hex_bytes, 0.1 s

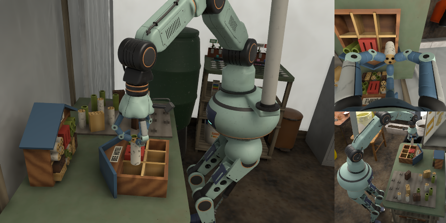R -63 405 649, 0 100 0, -53 0 -85, 23, tips 0 -20 132, 17 9 132, -17 10 133. Base. Camera 581, 3 43 90, 100 -7 0

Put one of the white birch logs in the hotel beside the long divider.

7FB80786E800800800F15800800800800800800800800800800800800
